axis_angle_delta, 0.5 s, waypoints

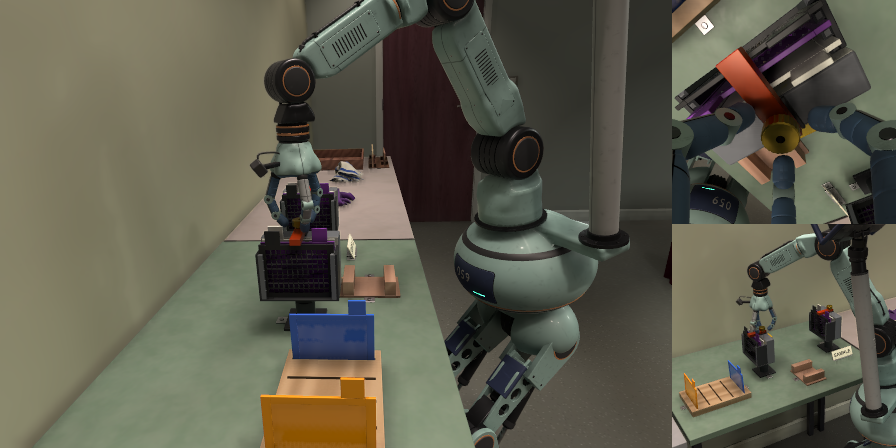R 480 26 980, 0 0 -100, 1 -100 0, 44, tips 0 -32 147, 24 14 147, -25 14 146. Base. Camera 693 779 1222, -34 -89 -31, -93 37 -4

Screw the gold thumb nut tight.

position: 0.0 0.2 0.1; rotation: 0.00 -0.01 1.00 56.4; gripper: 4.2; thumb: 0.0 0.3 -0.1; index: 0.0 0.0 -0.1; middle: 0.0 -0.1 0.1
base: 0.0 0.0 0.0
